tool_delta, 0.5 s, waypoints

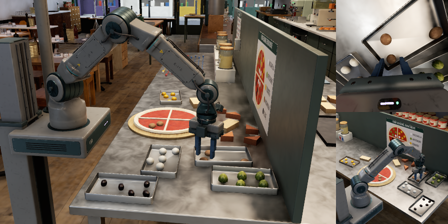R 131 525 1043, 1 100 0, 85 -1 -53, 43. Base. Camera 564, 0 34 94, 100 0 0

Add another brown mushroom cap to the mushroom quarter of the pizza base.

R500499519500500497500 B500500500
